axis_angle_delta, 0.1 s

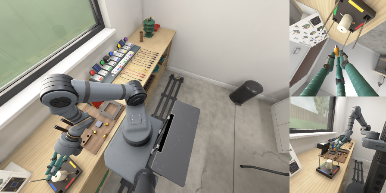R 363 348 204, 13 90 -43, -35 -36 -86, 17. Base. Camera -31 106 840, 23 -48 -85, -90 -43 0

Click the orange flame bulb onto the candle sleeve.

position: 1.9 2.4 -1.5; rotation: 0.62 0.73 -0.30 22.4; gripper: 0.0
base: 0.0 0.0 0.0
